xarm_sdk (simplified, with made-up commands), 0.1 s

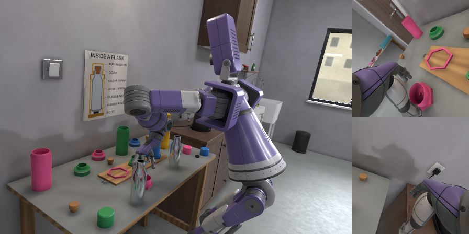R 468 -350 173, 1 -1 -100, 93 -36 1, 85, tips 14 -3 124, 24 96 126, 7 97 125, -10 40 66. L 303 293 78, -22 7 -97, -31 -95 0, 77, tips 15 0 124, 24 -92 125, 6 -93 125, -10 -40 66. Base. Camera -246 1052 571, 47 -85 -24, -85 -51 13
right.set_servo_cartesian([467.7, -350.2, 173.4, 179.5, 0.2, 68.7])
right.set_gripper_position(749)
right.move_thumb(14.5, -3.1, 124.3)
right.move_index(23.7, 96.0, 125.8)
right.move_middle(6.6, 97.0, 125.4)
right.move_ring(-9.8, 40.4, 66.1)
left.set_servo_cartesian([303.5, 293.0, 78.0, 179.8, 13.5, -18.0])
left.set_gripper_position(684)
left.move_thumb(15.1, -0.5, 124.3)
left.move_index(23.9, -92.2, 125.3)
left.move_middle(6.0, -93.1, 124.8)
left.move_ring(-9.9, -40.3, 65.8)
base.move(0.0, 0.0, 0.0)

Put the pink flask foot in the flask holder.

right.set_servo_cartesian([467.9, -350.7, 173.3, 179.5, 0.2, 68.7])
right.move_thumb(14.5, -3.0, 124.3)
right.move_index(24.2, 95.4, 125.7)
right.move_middle(6.6, 97.1, 125.4)
right.move_ring(-9.8, 40.2, 65.7)
left.set_servo_cartesian([298.7, 302.1, 71.0, 180.0, 14.6, -15.5])
left.move_thumb(15.2, -0.5, 124.3)
left.move_index(23.9, -92.4, 125.2)
left.move_middle(6.0, -93.3, 124.8)
left.move_ring(-9.9, -40.2, 65.1)
